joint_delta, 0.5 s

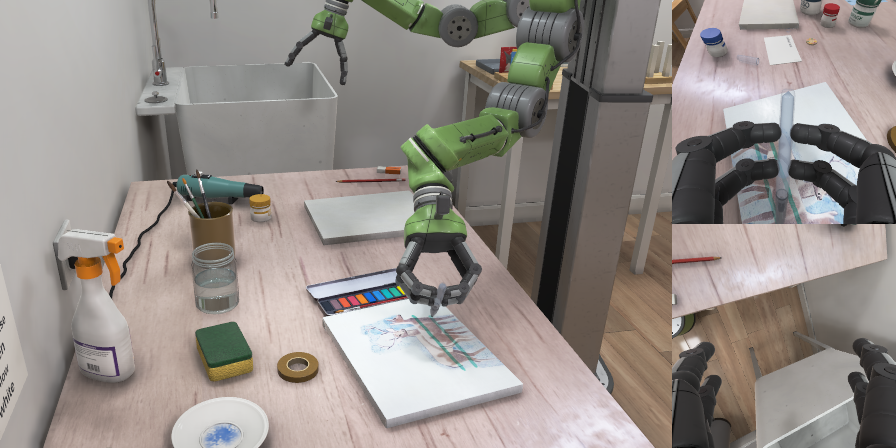R joints 0 -16 78 59 139 130 139, 559 -171 244, 31 10 -95, 95 -8 30, 126, tips 18 -74 147, 18 74 147, -18 74 147, -18 -74 147. L joints 51 -1 30 66 126 68 -60, 341 715 90, -1 76 -64, 100 1 0, 6, tips 18 12 129, 18 -10 129, -18 -11 130, -18 12 129. Torso joints 723. Base. Camera 474 1520 592, 2 -91 -42, -100 -2 0

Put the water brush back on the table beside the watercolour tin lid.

L464454554556468589462494t500492495i500511494m500512494r500487493
